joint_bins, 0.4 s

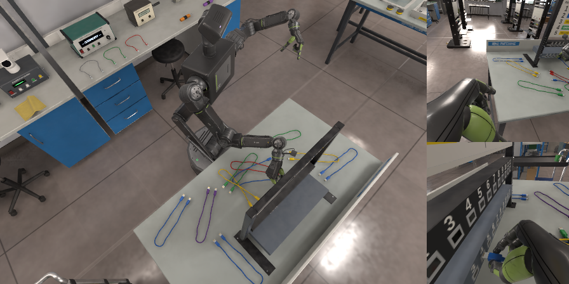R joints 38 4 -17 73 -38 -95 124, 624 -304 101, 60 -19 -78, -29 -96 1, 2, tips 15 35 124, 16 60 125, 7 45 63, -10 43 56, -22 42 51. L joints -26 65 54 103 114 -87 5, 332 422 287, -11 -63 -77, -99 17 1, 72, tips 15 12 123, 16 -105 124, 6 -44 75, -10 -40 67, -21 -39 60. Torso joints 451. Base. Camera 604 -819 1322, -30 40 -87, 85 52 -6

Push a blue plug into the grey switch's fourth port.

130 127 128 124 128 129 129 0 128 128 128 128 128 128 128 128 128 128 128 128 128 128 128 128 128 128 128 128 128 128 191 128 128 128 128 128 128 128 128 128 128 128 128 128 128 128 128 128 128 128
